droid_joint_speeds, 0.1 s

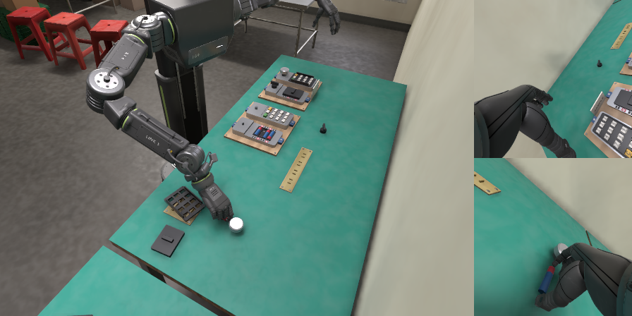R joints 84 59 -111 83 65 -30 39, 596 -359 17, 0 0 -100, 100 7 0, 38, tips 13 4 105, 12 73 105, 5 37 63, -8 34 55, -18 33 50. L joints -63 64 91 126 89 -81 10, 328 464 264, 0 0 -100, -100 0 0, 81, tips 13 10 103, 18 -89 104, 3 -90 105, -11 -90 102, -24 -88 86. Torso joints 694. Base. Camera 985 -664 763, -51 48 -72, 69 73 0

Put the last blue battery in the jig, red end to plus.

[0.00, 0.00, 0.00, 0.00, 0.00, 0.00, 0.00, 0.51, 0.000, 0.000, 0.000, 0.000, 0.000, 0.000, 0.000, 0.000, 0.000, 0.000, 0.000, 0.000, 0.000, 0.000, 0.000, 0.00, 0.00, 0.00, 0.00, 0.00, 0.00, 0.00, 0.00, 0.000, 0.000, 0.000, 0.000, 0.000, 0.000, 0.000, 0.000, 0.000, 0.000, 0.000, 0.000, 0.000, 0.000, 0.000, 0.000, 0.000, 0.000, 0.00]
